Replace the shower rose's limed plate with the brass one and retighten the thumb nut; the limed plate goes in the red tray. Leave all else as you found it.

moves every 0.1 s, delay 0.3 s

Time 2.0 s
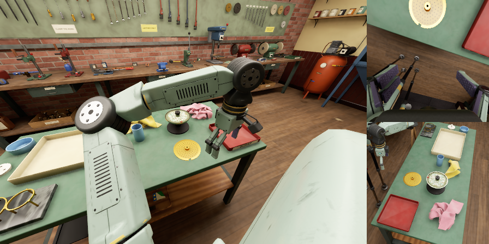C536 R538581326500600500577500564120e452545314

hold
B503497500
B512489500
B521480500
B526474500
B525475500
B519482501
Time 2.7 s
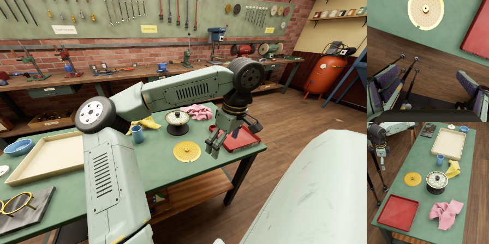C536 R537582328500600500578500563120e450546316

B509492501
hold
hold
hold
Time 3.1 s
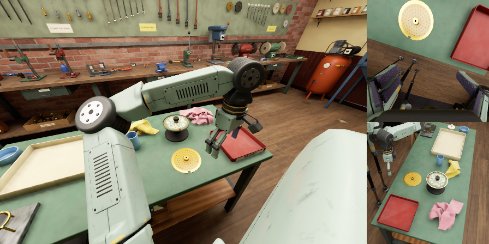C537 R539580326500600500577500563120e453543313

hold
hold
hold
R495500507500500500495
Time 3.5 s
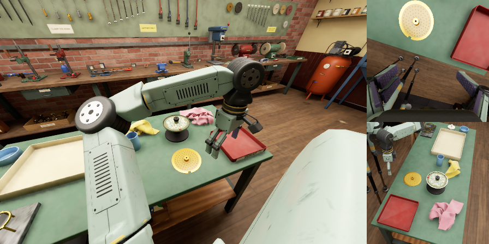C536 R539579326500600500578500563120e453543314

R489500516500500500484
R482500526
R477500533500500500476
R475501538
R472501541500500501479
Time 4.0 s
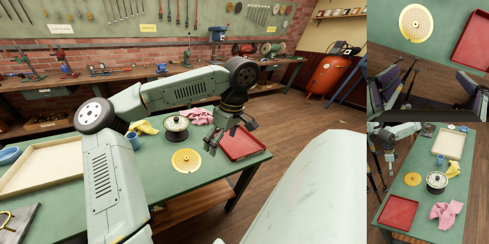C536 R537579329500600500578500563116e452544314

R472501541e491494491
R472501542501500500480e493491491
R471500543
R471501543501500500480
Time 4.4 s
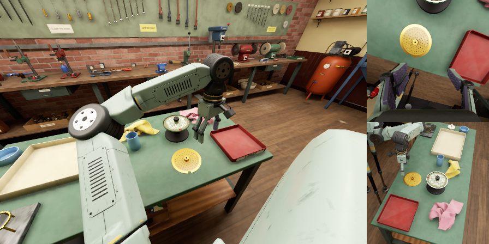C536 R526579345500600499578500563087e447548313

R471503543
R473503541501500501484
R472503542
R472504542
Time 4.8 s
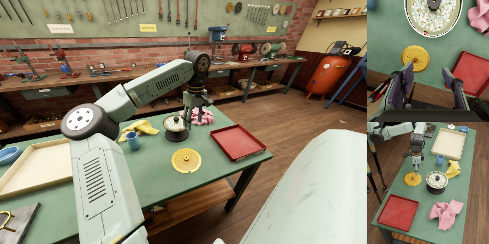C536 R513580364500600499578500563064e446547311

R474507539
R476508536
R483510527
R490510517
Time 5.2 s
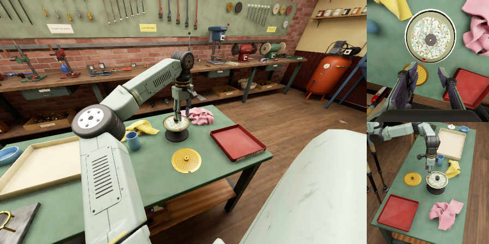C536 R501581382500600499578501563048e449549314

R496506508
R499502503
hold
hold
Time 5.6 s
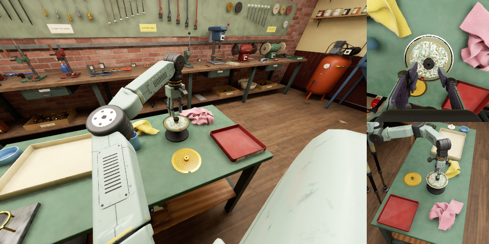C536 R493585394500600499578501563048e453552318

R501502499500508500500
R502505499500518500500
R502508499500528499500
R502511499500536499500
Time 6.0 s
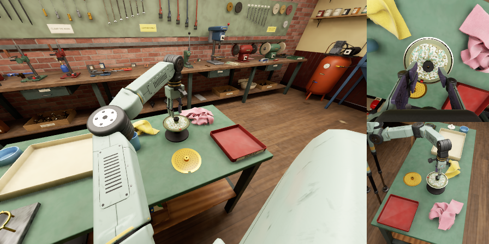C536 R493586394500600500578500563048e453552318

R501512500500539500500
R500511500500539500500
R500509500500531500500
R500507500500522500500
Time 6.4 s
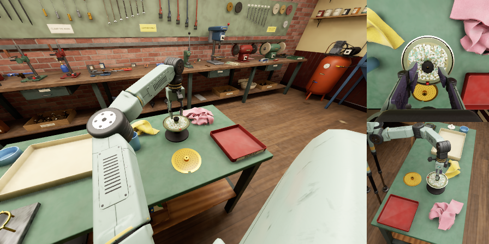C536 R493589394500600500596500528048e452554318

R500506500500515500500
R500506500500509500471
R500504500
hold
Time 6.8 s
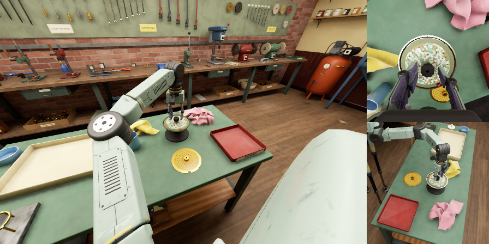C536 R493593394500600500598500481048e451557318

hold
hold
hold
hold
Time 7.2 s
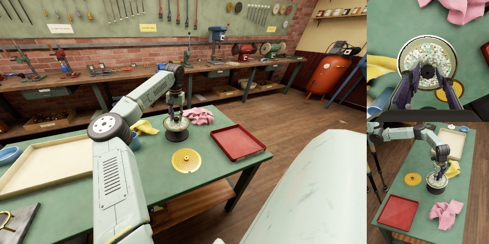C536 R493595394500600500596500473033e451558318

hold
hold
hold
R500500500500477500500
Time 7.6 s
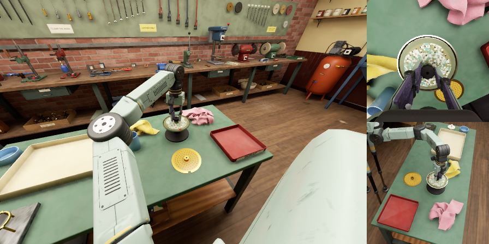C536 R493595394500600500596500474029e451558318

R500500500500455500500e500491498
R500500500500446500500e500486496
R500500500500446500500
R500500500500445500500
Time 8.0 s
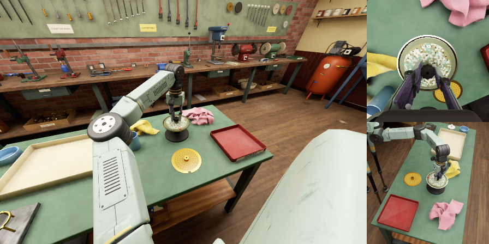C536 R493595394500600500599500486029e451558318

R500500500500445500500
R500500500500446500500
R500500501500445500500
R500500500500445500500
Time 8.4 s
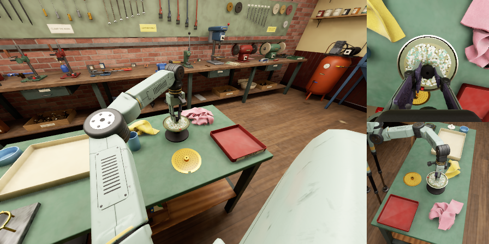C536 R493595394500600500578500563029e451554317

R500500500500445500500
R500500501500446500500
R500500501500445500500e501498500
R500500501500445500500
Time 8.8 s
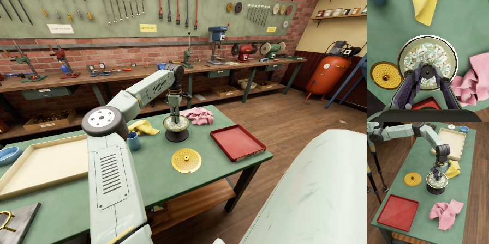C536 R493595394500600500506500600029e451551316

R500500501500445500500
R500500501500446500500
R500500501500446500500
R500500501500445500500
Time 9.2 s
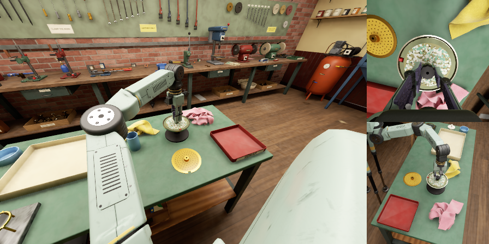C536 R493595394500600500431500573029e451550316

R500500501500446500500
R500500501500446500500
R500500501500446500500
R500500501500446500500
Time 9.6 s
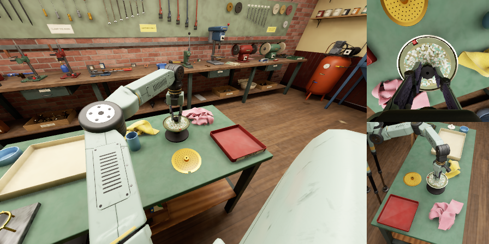C536 R493595394500600500400500498029e452547315

R500500501500446500500e501497499
R500500501500445500500e499503501
R500500501500445500500e499504501
R500500501500446500500
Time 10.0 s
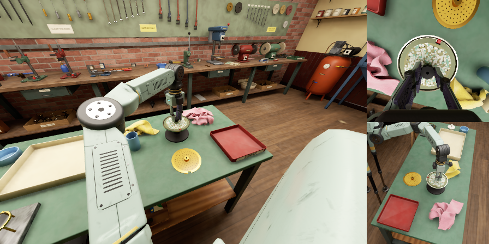C536 R493595394500600500433500426029e453544314

R500500501500446500500
R500500501500446500500
R500500500500449500500
R500500500500469500500
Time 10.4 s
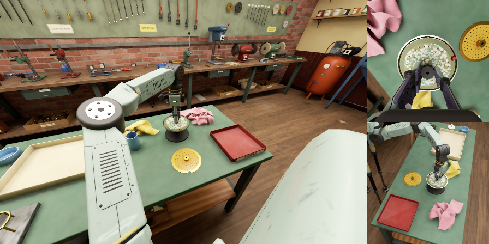C536 R493595394501600500509500400029e452544314

R500500500500488500500
hold
hold
R500500500500500500510
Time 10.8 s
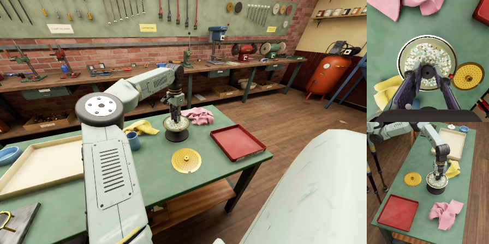C536 R493595394501600500570500428029e454540313

hold
hold
hold
R500500500500504500500
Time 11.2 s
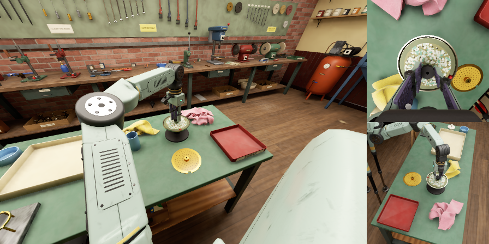C536 R493595394501600500571500429029e454540312

R500500500500524500500
R499500500500544501500
R499500500500553500500
R500500500500556500500
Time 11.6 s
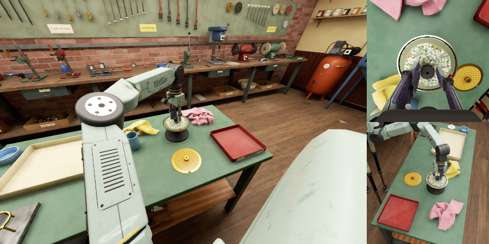C536 R493595394501600500569500428039e454540313

R500501500500556500500
R500500500500554500500
R499500500500554500500
R499500500500555500500
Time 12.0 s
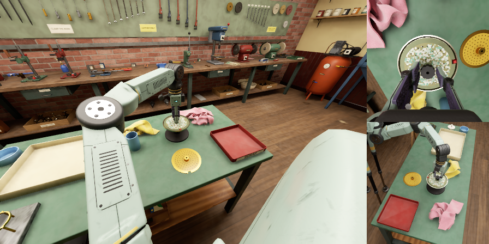C536 R493595394500600500502500400039e452544314

R500500501500556500500
R500500500500556500500
R500500500500554500500
R500500500500555500500
